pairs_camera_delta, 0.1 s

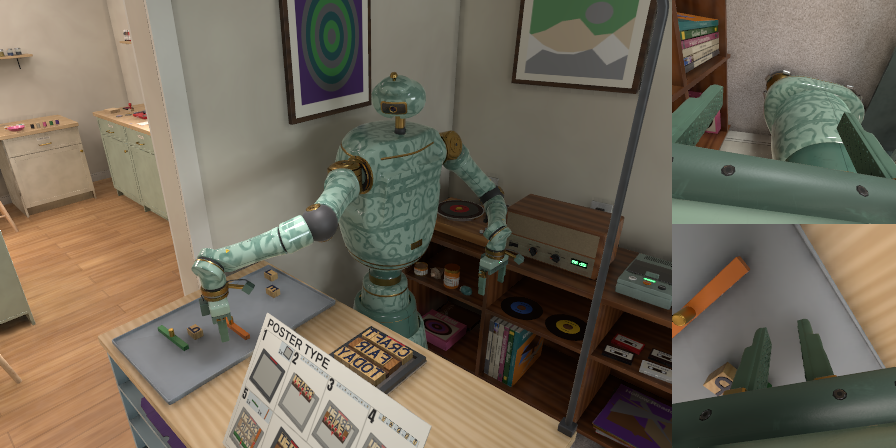R -299 291 1265, 6 90 43, 35 38 -85, 27. L 561 220 1715, 4 90 42, -76 30 -57, 110. Base. Camera 1711, -4 -90 -42

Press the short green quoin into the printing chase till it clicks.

R: position x=-60 y=-6 z=+18 rotation rx=-0.7 ry=-9.3 rz=-3.6 | base forward=+0 left=+0 turn_left=+0.0
